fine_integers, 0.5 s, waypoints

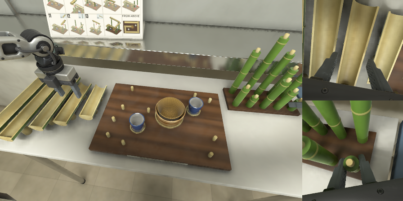R 543 -508 48, 57 29 -77, 46 -89 0, 25. L 442 368 86, 0 0 -100, -1 -100 0, 58. Base. Head 8 52. Camera 115 10 512, 62 8 -78, 14 -99 0
54279,-50844,4835,-27341,-6667,-9946,2481,44211,36803,8553,-31397,101,20,5792,0,0,0,1356,8991

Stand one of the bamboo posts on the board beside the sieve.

54273,-50837,6517,-27345,-6677,-9934,33,44214,36797,8551,-31385,106,24,5792,-2,0,0,1339,8980
